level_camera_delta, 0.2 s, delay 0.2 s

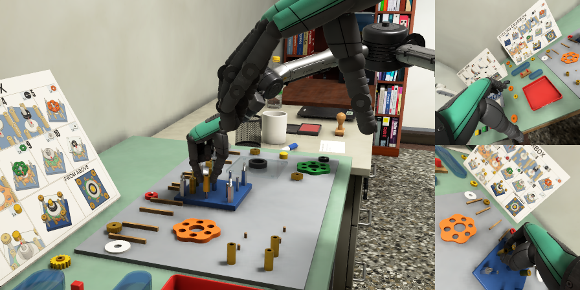R -20 340 933, -2 100 -2, -100 -2 1, 2, tips 15 34 125, 16 56 126, 7 45 63, -10 42 56, -22 42 51. L 74 101 434, 0 100 0, 98 0 -22, 96, tips 15 12 123, 21 -106 124, 4 -106 125, -13 -107 122, -28 -104 102. Base. Camera 408, 0 28 96, 100 -1 0

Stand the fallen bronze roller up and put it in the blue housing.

R500510500500500500498t501515495i502485494m500499500r500500500l501499501 B500500500
